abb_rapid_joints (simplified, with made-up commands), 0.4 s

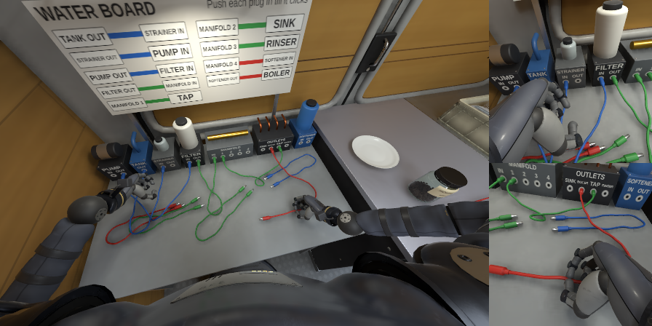R joints 48 72 -115 112 -48 -26 157, 345 -248 12, 2 50 -86, 100 -4 0, 0, tips 19 35 107, 21 50 108, 7 45 62, -10 43 56, -22 42 51. L joints -21 45 5 124 37 -52 54, 440 302 142, 18 -46 -87, -93 -37 0, 14, tips 17 -27 106, 17 -67 108, 7 -43 75, -10 -40 66, -22 -39 59. Torso joints 801. Base. Head -6 54. Camera 123 -7 703, 58 -6 -81, -10 -100 0
T_ROB_R: MoveAbsJ [47.8,71.7,-114.8,112.2,-48.3,-26.2,157.2], v10, fine, tool0;
T_ROB_R: g_MoveTo 0.0;
T_ROB_R: Set_thumb [18.9,35.1,106.6];
T_ROB_R: Set_index [21.5,50.1,108.0];
T_ROB_R: Set_middle [6.6,44.9,62.4];
T_ROB_R: Set_ring [-10.1,43.3,55.7];
T_ROB_R: Set_little [-21.8,41.8,50.9];
T_ROB_L: MoveAbsJ [-20.7,45.4,5.0,124.1,36.6,-51.5,54.5], v10, fine, tool0;
T_ROB_L: g_MoveTo 13.6;
T_ROB_L: Set_thumb [17.2,-26.6,106.5];
T_ROB_L: Set_index [17.4,-67.0,107.5];
T_ROB_L: Set_middle [6.7,-43.4,74.7];
T_ROB_L: Set_ring [-9.9,-40.0,66.2];
T_ROB_L: Set_little [-21.6,-38.8,59.3];
Set_torso [801.4];
Set_base [0.0,0.0,0.0];
Set_head [-5.7,54.3];

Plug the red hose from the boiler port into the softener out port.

T_ROB_R: MoveAbsJ [45.1,71.5,-113.1,109.3,-53.6,-25.4,162.3], v50, fine, tool0;
T_ROB_R: Set_thumb [18.4,43.3,102.4];
T_ROB_R: Set_index [20.5,42.4,102.8];
T_ROB_R: Set_middle [6.7,44.6,62.5];
T_ROB_R: Set_ring [-10.3,43.6,55.5];
T_ROB_R: Set_little [-21.3,41.5,51.6];
T_ROB_L: g_MoveTo 13.8;
T_ROB_L: Set_thumb [17.2,-26.7,106.5];
T_ROB_L: Set_index [17.2,-66.2,107.5];
T_ROB_L: Set_middle [6.7,-43.4,74.8];
T_ROB_L: Set_ring [-9.9,-40.4,66.1];
T_ROB_L: Set_little [-21.2,-38.8,58.9];
Set_base [0.1,0.0,0.0];
